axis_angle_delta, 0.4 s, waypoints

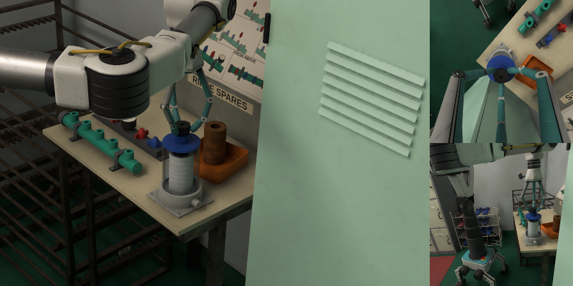R 567 -157 196, 0 0 -100, 84 54 0, 32, tips 0 -22 200, 19 12 199, -21 12 200. Base. Camera 63 -1421 951, 36 78 -50, 92 -40 5

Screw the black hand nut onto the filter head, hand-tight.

position: 0.0 -0.1 0.0; rotation: 0.00 0.01 -1.00 16.0; gripper: 1.5; thumb: 0.0 2.6 -1.0; index: -2.9 -1.9 -1.3; middle: 3.3 -1.8 -1.4
base: 0.0 0.0 0.0
